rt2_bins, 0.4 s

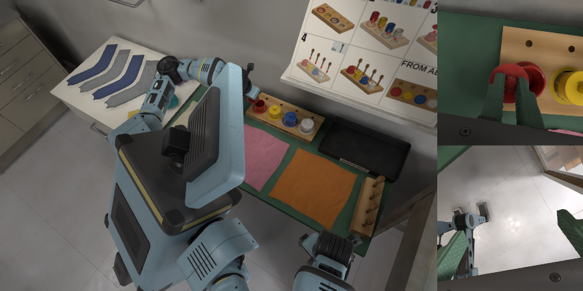R 299 -419 935, 0 0 -100, 0 -100 0, 110. L 582 218 899, 41 10 -90, 23 -97 -1, 14. Base. Camera 108 -400 1813, 19 48 -85, 80 -58 -15

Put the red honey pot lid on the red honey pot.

0 128 128 128 128 128 128 0 137 107 125 129 129 126 232 128 128 128
